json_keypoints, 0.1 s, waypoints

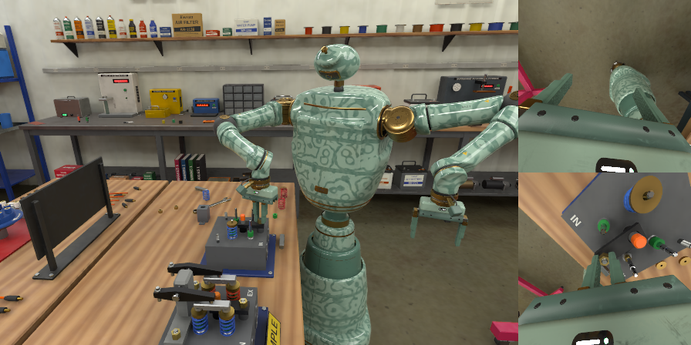R 473 -51 145, 1 1 -100, 19 -98 0, 16. L 223 431 136, 0 -1 -100, 30 -95 1, 110. Base. Camera 1199 555 661, -72 -60 -35, -64 77 -1
{"right": {"points": [472.6, -51.9, 264.7, 470.0, -33.4, 144.8, 476.8, -69.1, 144.6]}, "left": {"points": [222.7, 431.8, 255.9, 242.3, 369.1, 136.2, 203.7, 493.2, 135.5]}, "base": [0.0, 0.0, 0.000]}

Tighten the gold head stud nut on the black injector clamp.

{"right": {"points": [472.3, -53.0, 264.4, 483.2, -41.8, 144.4, 463.0, -64.2, 144.3]}, "left": {"points": [222.1, 431.0, 256.0, 241.1, 368.6, 136.1, 204.3, 493.3, 135.8]}, "base": [-0.2, 0.5, 0.000]}
